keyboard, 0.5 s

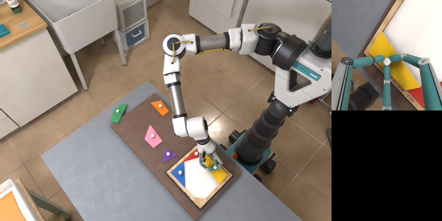R 237 1179 400, 36 88 -32, -65 48 58, 11, tips 0 -11 198, 11 7 199, -10 7 199. Base. Camera 1233, 0 85 53, 100 0 0

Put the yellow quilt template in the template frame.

> d5 f7 w2 x11 thumb 0 -1 0 index 2 1 1 middle -1 1 2
